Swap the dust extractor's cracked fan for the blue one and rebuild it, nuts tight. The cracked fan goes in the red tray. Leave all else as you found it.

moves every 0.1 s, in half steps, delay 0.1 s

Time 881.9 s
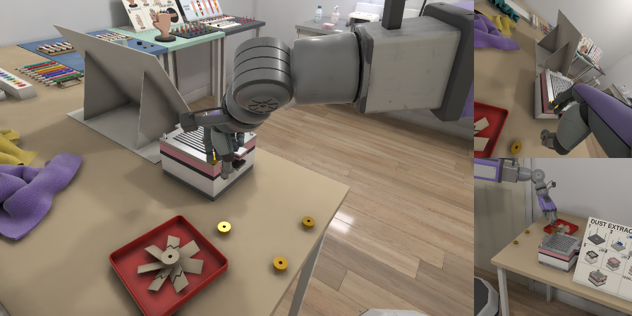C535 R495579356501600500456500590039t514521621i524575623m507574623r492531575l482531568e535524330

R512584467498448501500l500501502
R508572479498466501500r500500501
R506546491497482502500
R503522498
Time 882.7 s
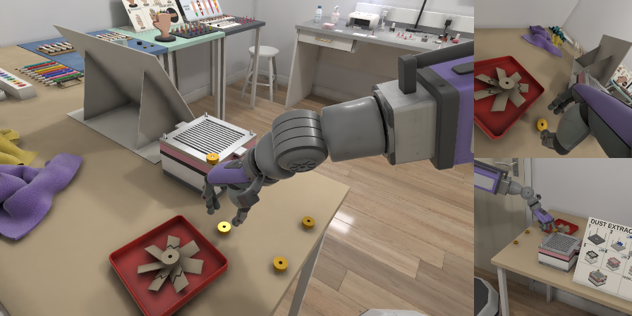C535 R498600348500600500422500563038t514521621i524574623m507574623r491531578l482532571e545541330

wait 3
R501510502
R502522503
R502536503
R502544503
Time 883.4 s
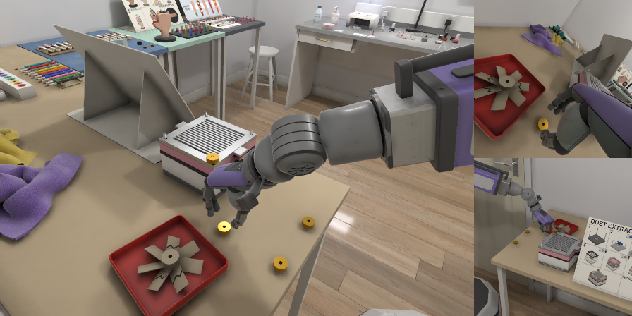C535 R498602348500600500422500563038t514521621i524574623m507574623r491531578l482532571e545542331

R501534502
R501520502
R501506502
hold
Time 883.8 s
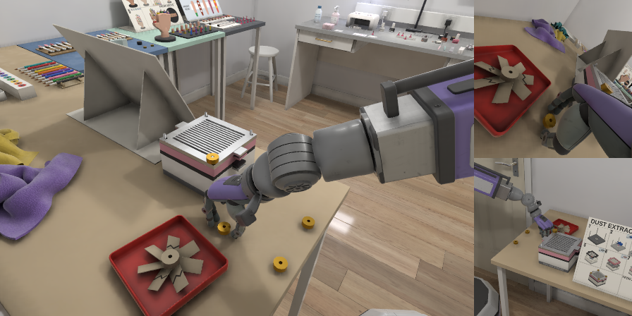C535 R498609349500600500422500563038t514521621i524574623m507574623r491531578l482532571e544549331

R503500501t501500500
hold
Rt501501500i500499500m500499500
Rt500504500i500496500m500496500
hold
Ri500496500m500496500
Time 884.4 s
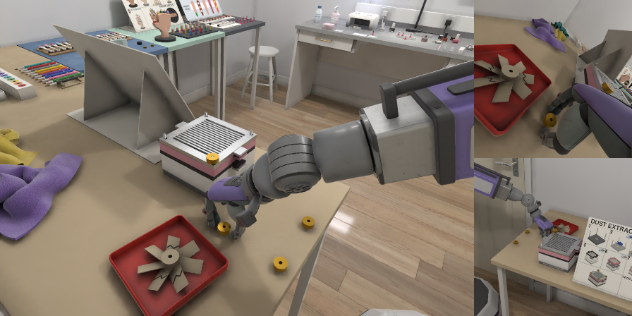C535 R498609349500600500422500563035t515522621i524572623m507572623r491531578l482532571e544549331

Rt500503500i500496500m500496500
Rt500503500i500496500m500496500
Ri500496500m500496500
Rt500504500i500496500m500496500
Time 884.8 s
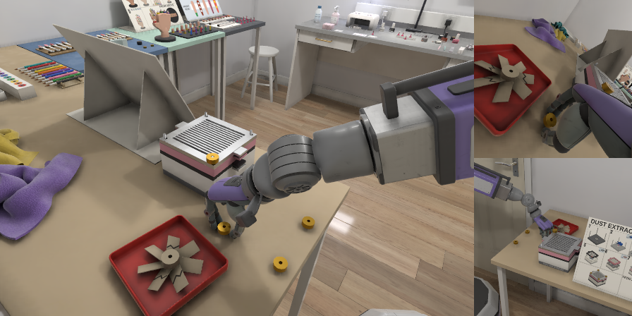C535 R498609349500600500422500563028t515524622i524567623m507567623r491531578l482532571e544549331

Ri500496500m500496500
Rt500504500i500496500m500496500
Rt500505500i500496499m500495500
Ri500496499m500495500
